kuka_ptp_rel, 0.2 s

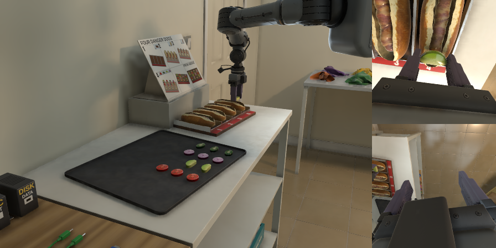R joints 160 26 -127 113 -68 56 -164, 392 -158 523, 0 0 -100, -50 -87 0, 94. L joints 82 37 -103 74 -70 -2 -13, 553 279 90, 0 0 -100, 63 -78 0, 50. Torso joints 637. Base. Camera -1037 1004 529, 91 -26 -32, -28 -96 0

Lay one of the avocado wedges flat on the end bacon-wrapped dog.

R: PTP_REL {A1 -0.06, A2 -0.04, A3 0.04, A4 -0.06, A5 0.06, A6 -0.04, A7 0.06}
L: PTP_REL {A1 -0.77, A2 -0.44, A3 -0.24, A4 -1.05, A5 0.83, A6 -0.14, A7 -0.55}
L: GRIP(63.4)
